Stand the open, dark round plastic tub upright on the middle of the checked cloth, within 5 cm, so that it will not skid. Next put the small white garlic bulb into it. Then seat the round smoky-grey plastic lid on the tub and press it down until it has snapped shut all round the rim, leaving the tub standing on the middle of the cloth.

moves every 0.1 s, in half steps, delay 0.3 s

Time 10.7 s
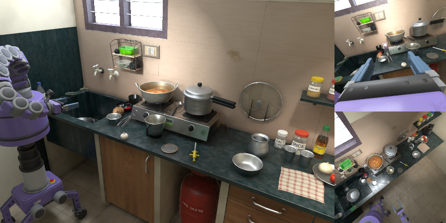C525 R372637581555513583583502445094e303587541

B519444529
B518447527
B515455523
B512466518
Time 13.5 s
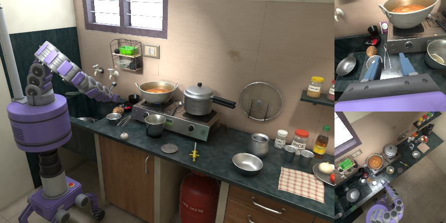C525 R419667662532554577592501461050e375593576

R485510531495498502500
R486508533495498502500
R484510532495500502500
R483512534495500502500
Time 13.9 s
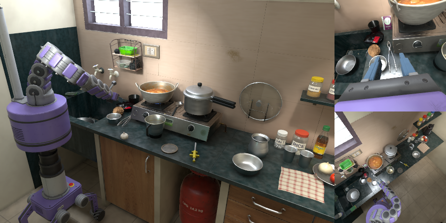C525 R416671672531559575592500462050e376596583

R480512542492500503500
R476514551492500503500
R475516555491500501500
R475518559490498502500
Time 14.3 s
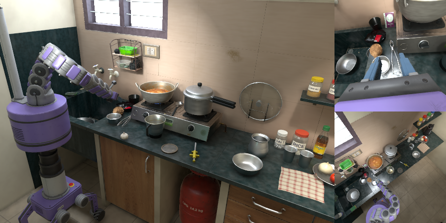C525 R413674680529563572593501462050e378598590

R471526579487498505500e533488603
R465530603487500505500
R464530617488500503500
R469530615486500503497
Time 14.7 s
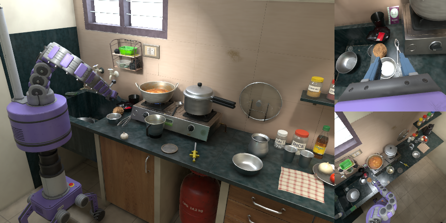C525 R408679694526569567593501463050e383598606

R474528617488498503500
R480526620490498502500
R488524621491500501500e481478679
R498524618494502500496e474480685
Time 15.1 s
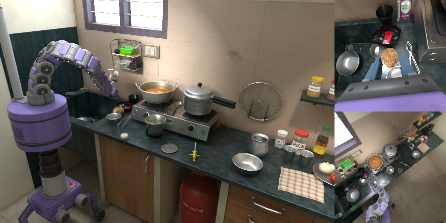C525 R402686719522576561593501464047e386596639

R506524615496500498500e465502659
R514524610496500498497e457524634
R522520598
R529518582502502496500
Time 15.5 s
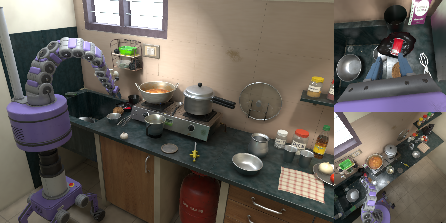C525 R400692742520580556594501465043e383593667

R530522573502502496497e456552584
R538516575504502495500e471550585
R540518575506500496500
R533512562506500496500
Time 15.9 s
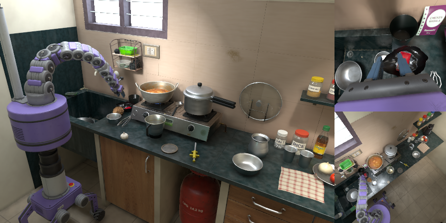C525 R407699764520581555594500465038e372603696

R522504542
R510498522
hold
R503494499
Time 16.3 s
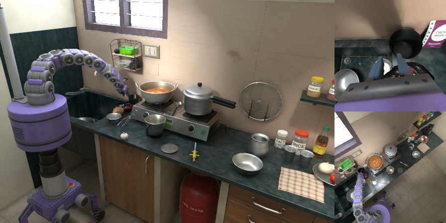C525 R413703777521580557594500465037e368613710

hold
hold
hold
hold
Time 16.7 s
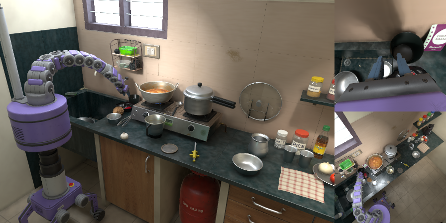C525 R414703778522579557594500465037e368614710

R500494496
hold
R502494496
hold
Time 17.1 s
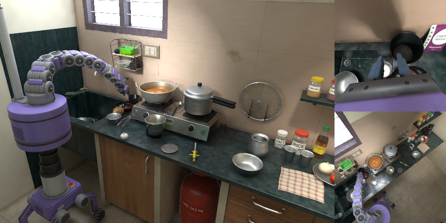C525 R414703778522579557594500465037e368613710

hold
R512502512500500500496
R523508527500500500494
R522516531
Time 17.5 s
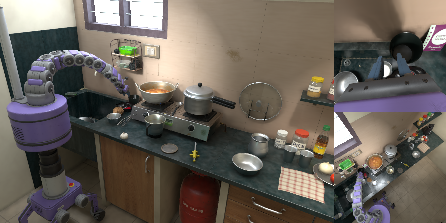C525 R414703778522579557594500465037e368613710

R516518529
R510524522
R508524516503500499497
R505528509
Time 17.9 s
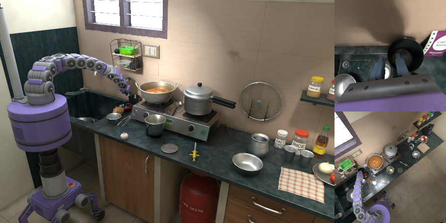C525 R419706784522579557594499465031e369621715

R501522509
hold
R501502498
hold
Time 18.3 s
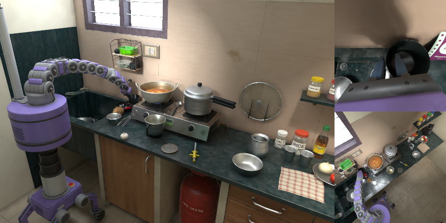C525 R420712788522579557594499465028e369630717

R499498497500500500472
R499496497
hold
hold
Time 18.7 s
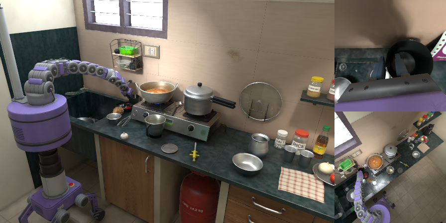C525 R420713788522579558594499465024e369630717

hold
hold
hold
hold
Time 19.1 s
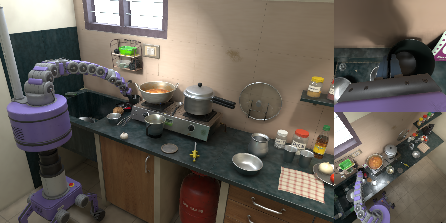C525 R420713788522579557594499465010e369630717

R501498498
hold
hold
R500472496
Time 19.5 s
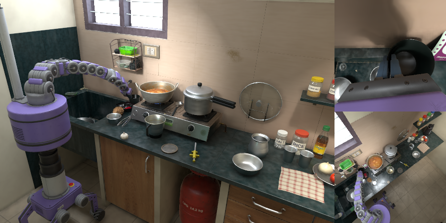C525 R420713788522579557594499465010e369630717

R497444492
R492426484
R487424475e494430484
R478436458e488434467
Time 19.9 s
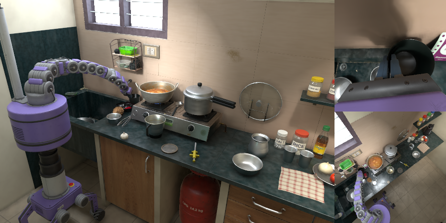C525 R420708787522579558594499465010e369625717

R470450442e495434455
R463462434
R461470434497500503500
R460474435
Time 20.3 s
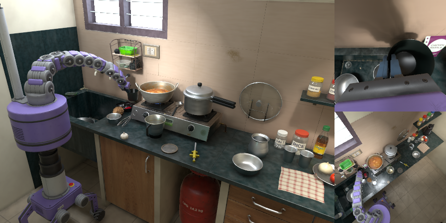C525 R416695779523578558593499464010e368608708

R463472434497498503500
R463466434495496502500
R463464432494496504500
R462464430494496504500
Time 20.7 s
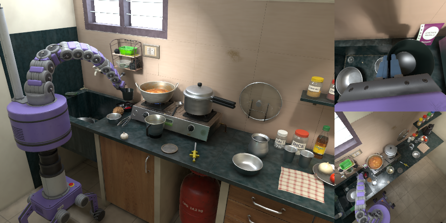C525 R407689765523579557593499464010e374594694

R455454420492498503500
R445450403490498504500
R453444391489500506500
R464444385491502507500
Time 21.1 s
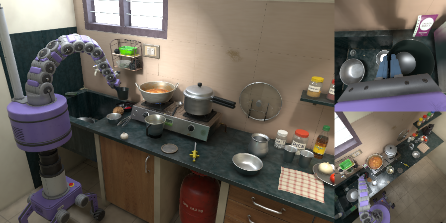C525 R398681750521582554594499466010e375580684

R487448382491508507500
R514452380491516505500
R541462383492522503500
R564468388495526502500
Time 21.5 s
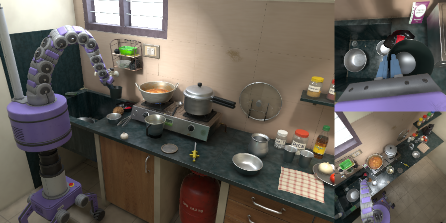C525 R391670726519585549593500464010e371564667

R576474391497528503500
R578480392497530501500
R576488391498530499500
R579494390498530499500
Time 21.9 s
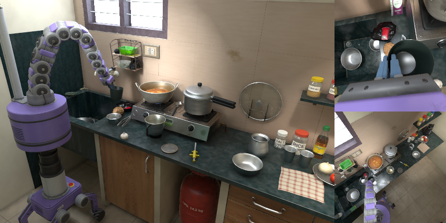C525 R403663702525587543585501448010e372556650

R579496390501528498500
R578496392502528496500
R579496390502530494500
R579496390500528494500
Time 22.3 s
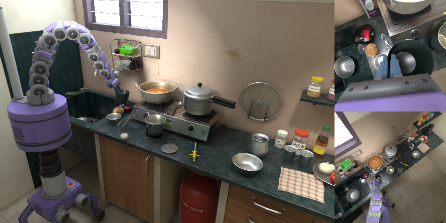C525 R420662679534587537573501431010e377556634

R571494400500526496500
R561494413502522496500
R545496434502518496500
R530496454500512496500
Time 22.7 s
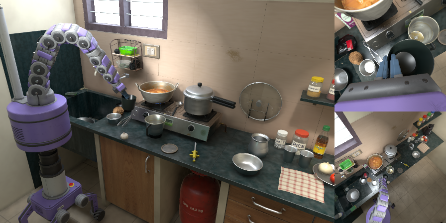C525 R437662657542585531557501418010e383558620

R514496478
R501496492
hold
hold
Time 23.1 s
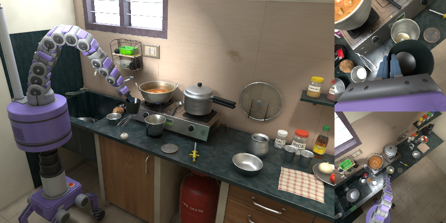C525 R444662647547584527550500413010e385559614

hold
hold
hold
R496496500
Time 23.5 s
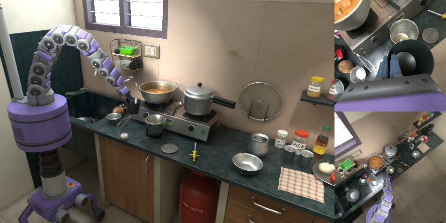C525 R444661647547584527550500413010e385559614

hold
R496496500
hold
hold
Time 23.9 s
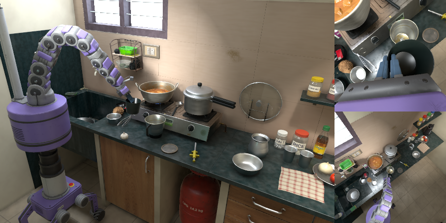C525 R444661647547584527550500413010e384559614

B500499500
B499497501
B498493502
R499498497 B497488503
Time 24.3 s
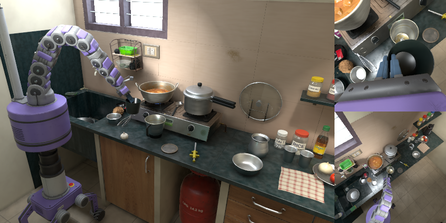C525 R444661647547584527550500413010e384559614

B496483503
B495479504
B494475505
B493471506
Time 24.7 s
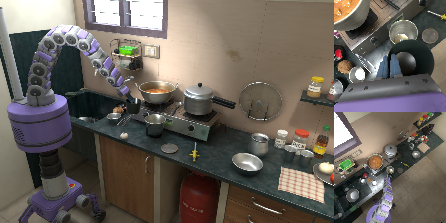C525 R447661645547584527551500414010e388559612

B493467507
B492463508
B491460509
B489457510
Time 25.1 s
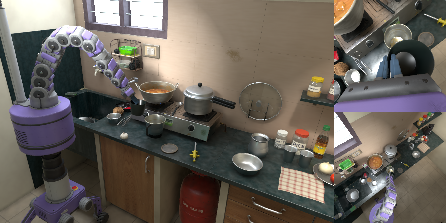C525 R454661640547584528552500414010e395559607

B489453511
B488449511
B488446511
B487443512
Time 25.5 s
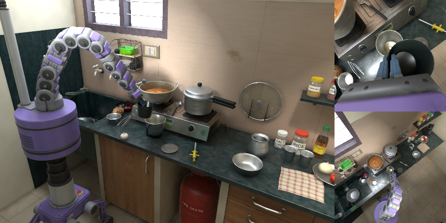C525 R468661630546584530555500416010e412559595

B486440513
B486438514
B486436514
B485434514
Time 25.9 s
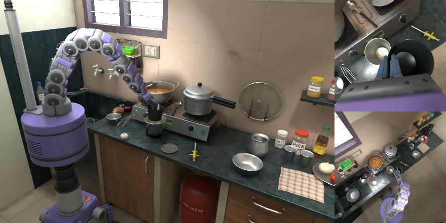C525 R486661620544584531558500418010e431559582

B484432515
B484431515
B484428516
B484428516
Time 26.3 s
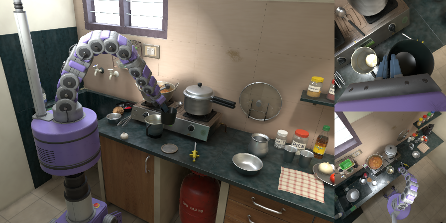C525 R508661608543584533561500421010e453559568

B483426516
B483426516
B483426516
B483426516
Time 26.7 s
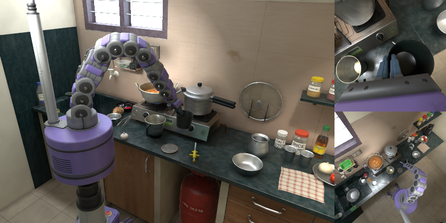C525 R532661597541584535565500424010e479559554

B484427516
B483426516
B483426516
B484427516
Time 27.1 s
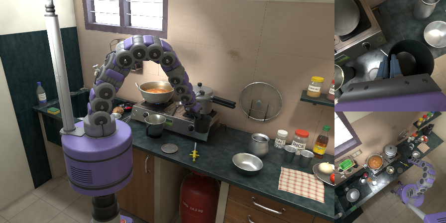C525 R557661586540584537568500427010e506559541

B484429515
B484430515
B484432515
B485433515
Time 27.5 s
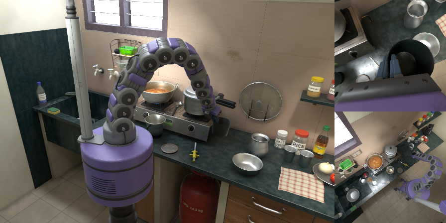C525 R582662577538584539572500430010e534559529

B485435514
B486438513
B486440513
B487443513
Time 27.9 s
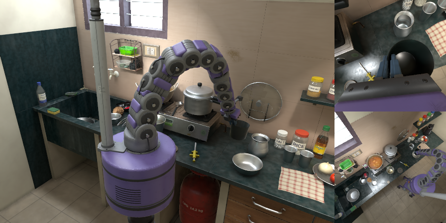C525 R605662569536584541575500434010e559559520

B488446512
B488449511
B489452510
B490456509
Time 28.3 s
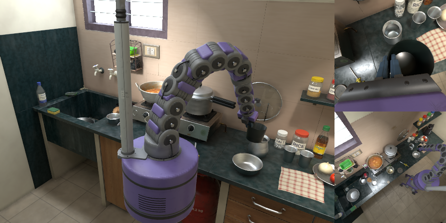C525 R626662563534584542577500436010e581559512

B491459509
B491462509
B492467507
B493471506
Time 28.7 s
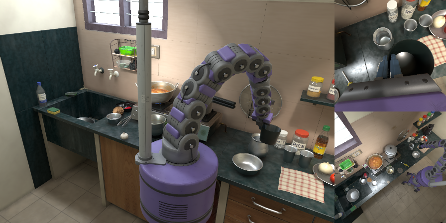C525 R642662560533584543579500439010e599559507

B494474506
B495479505
B496483503
B497487502
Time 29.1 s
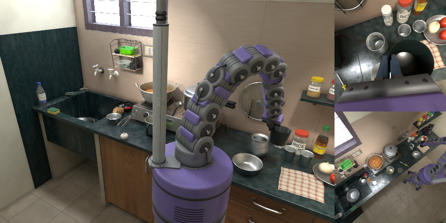C525 R653662557532584544580500440010e610559504

B498491502
hold
hold
hold
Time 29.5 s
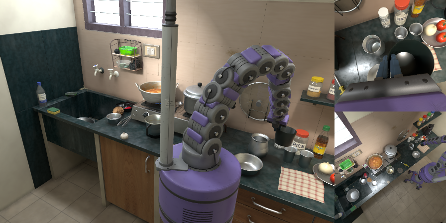C525 R658662556532584544581500441010e616559503

hold
hold
hold
R517512485501504498500
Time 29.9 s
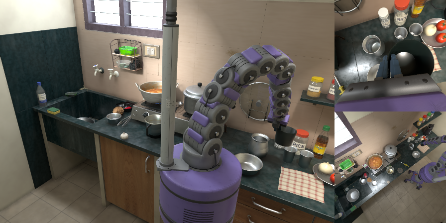C525 R657661556532584544581500441010e616559503

R533526473503508497500
R549540460503510497500
R560548451504512495500
R563554448504514495500
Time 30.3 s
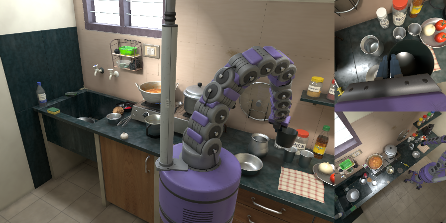C525 R661665554534583544579500439010e620562500

R563556448505516493500
R560560451503516493500
R553570457502514494500
R540578467504510495500
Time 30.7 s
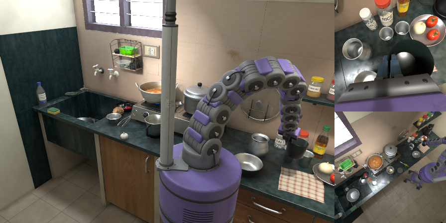C525 R676677544540581543573500432010e629576489

R525584476502506496500
R511564485
R500540496499502497500
R494528500
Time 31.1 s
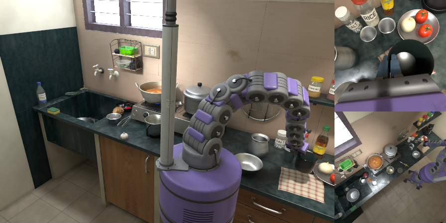C525 R686694536545579541568500426010e633596483

R494528500
R498528499
R499526497e515518517
R499524497e519514517
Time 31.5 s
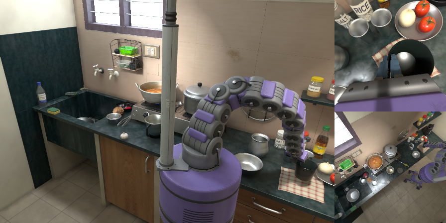C525 R686703536546579540567499426010e632604484

R494524498
R496518500
R496514500
R494514500502500501520
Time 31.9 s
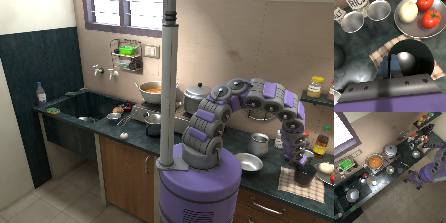C525 R686709535546579540567499426010e635608488

R494508498
R494500498
hold
hold
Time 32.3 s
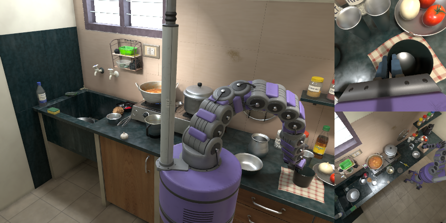C525 R686713536546579541567499426022e637610490

hold
hold
hold
hold
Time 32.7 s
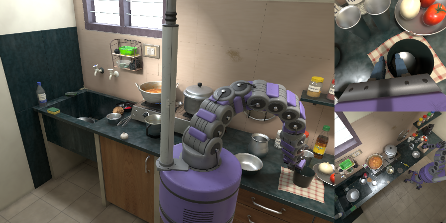C525 R686713536546579541567500426030e637610490

R494496498
hold
hold
hold
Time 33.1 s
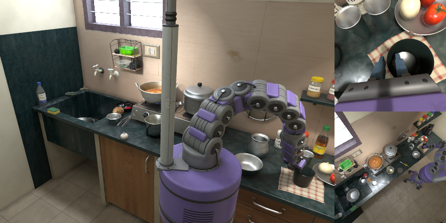C525 R686713536546579541567500426030e637610490

R493468495e501474487
R485440494500500500505e497450475
R469418496500498500500
R458408502497496501520
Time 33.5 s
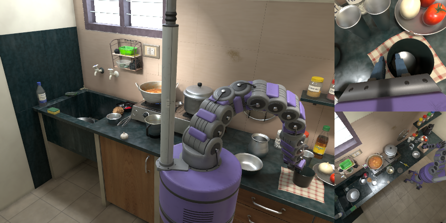C525 R686711535546579541567499426030e637608488

R432412517496492505500
R406426532494488508521
R392438541493484512500
R389438542491484511522
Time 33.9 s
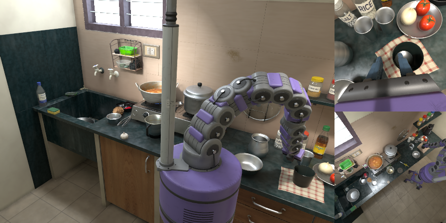C525 R677693536545580540568498427050e634589489

R387446546492484510500
R385452551492482510500
R386460560494480508500
R387470567494478508500
